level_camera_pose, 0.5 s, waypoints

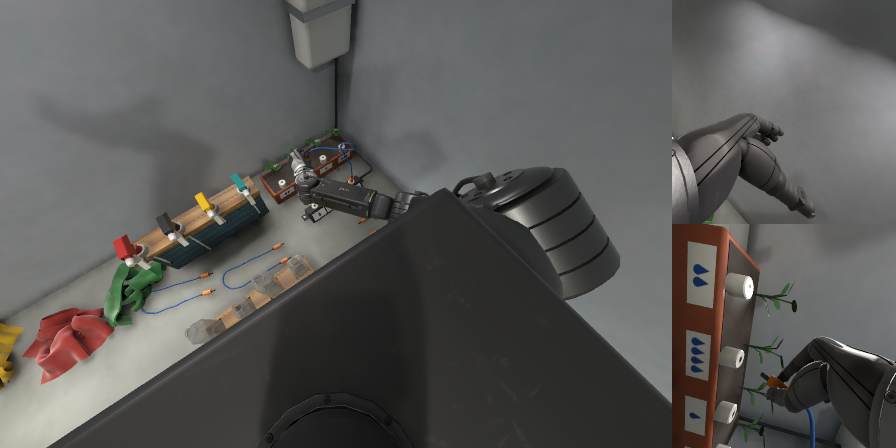R -106 627 534, 34 51 79, -87 -15 47, 3, tips 16 26 104, 13 46 106, 6 38 53, -9 36 47, -18 35 43. L -446 74 100, 3 31 95, 100 3 -5, 81, tips 13 10 103, 18 -89 104, 3 -89 105, -11 -90 102, -24 -88 86. Base. Head -34 66. Camera 784, 0 91 41, 100 0 0
R473657383534551579413485547003t500500500i500500500m500500500r500500500l500500500 L389518275503531595600503495081t500500500i500500500m500500500r500500500l500500500 B500500500 E500500

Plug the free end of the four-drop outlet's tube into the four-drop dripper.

R468663384530543585407491537000t498516494i504482493
